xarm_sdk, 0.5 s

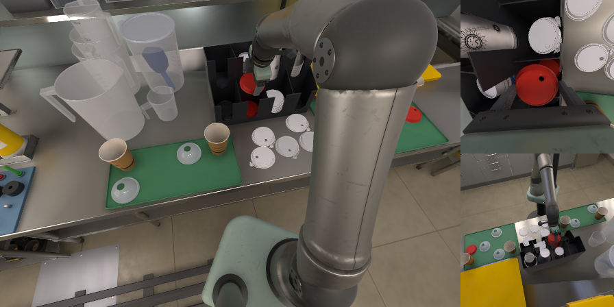R 572 295 187, 28 18 -94, -80 -50 -33, 88. Base. Head 20 60. Camera -5 173 672, 47 17 -87, 35 -94 0
arm.set_servo_cartesian([572.1, 294.7, 187.2, -160.7, 0.2, -57.8])
arm.set_gripper_position(679)
base.move(0.0, 0.0, 0.0)
head.move(20.3, 60.3)

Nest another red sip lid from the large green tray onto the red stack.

arm.set_servo_cartesian([577.8, 298.1, 157.4, -167.2, -0.1, -57.8])
arm.set_gripper_position(634)
base.move(0.1, 0.0, 0.0)
